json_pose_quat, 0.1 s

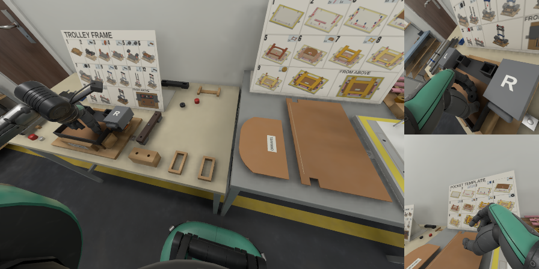R 472 -324 986, 26 84 -48, 90 -2 44, 17, tips 15 24 124, 15 69 126, 7 43 74, -10 40 66, -21 39 60. L 392 496 826, 0 0 -100, -50 -87 0, 21, tips 15 -29 125, 24 -65 125, 7 -66 126, -9 -40 66, -21 -39 59. Base. Head 14 40. Camera 185 21 1187, 57 19 -80, 24 -97 -6
{"right": {"position": [0.472, -0.324, 0.986], "rotation": [0.186, -0.534, -0.674, -0.476], "gripper": 0.017, "thumb": [0.015, 0.024, 0.124], "index": [0.015, 0.069, 0.126], "middle": [0.007, 0.043, 0.074], "ring": [-0.010, 0.040, 0.066], "little": [-0.021, 0.039, 0.060]}, "left": {"position": [0.392, 0.496, 0.826], "rotation": [0.001, 0.967, -0.256, 0.002], "gripper": 0.021, "thumb": [0.015, -0.029, 0.125], "index": [0.024, -0.065, 0.125], "middle": [0.007, -0.066, 0.126], "ring": [-0.009, -0.040, 0.066], "little": [-0.021, -0.039, 0.059]}, "base": [0.000, 0.000, 0.000], "head": [0.249, 0.692]}

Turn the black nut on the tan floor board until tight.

{"right": {"position": [0.471, -0.324, 0.988], "rotation": [0.186, -0.533, -0.675, -0.475], "index": [0.015, 0.069, 0.125], "middle": [0.006, 0.043, 0.074], "little": [-0.021, 0.039, 0.059]}, "left": {"position": [0.391, 0.497, 0.826], "rotation": [0.003, 0.879, -0.477, 0.000], "gripper": 0.019, "thumb": [0.015, -0.030, 0.125], "index": [0.024, -0.064, 0.126], "middle": [0.007, -0.065, 0.126]}}
